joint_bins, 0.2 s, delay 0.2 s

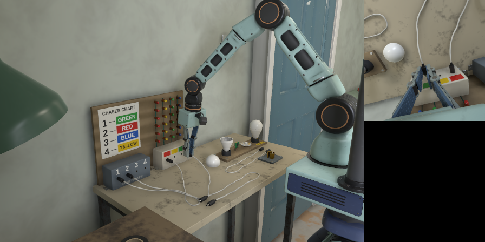R joints -8 33 9 105 -14 36 28, 535 122 65, 14 -2 -99, 3 100 -2, 12. Torso joints 337. Base. Camera -284 953 523, 69 -67 -27, -70 -72 -1

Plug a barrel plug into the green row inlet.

128 128 128 128 128 128 128 0 128 128 128 128
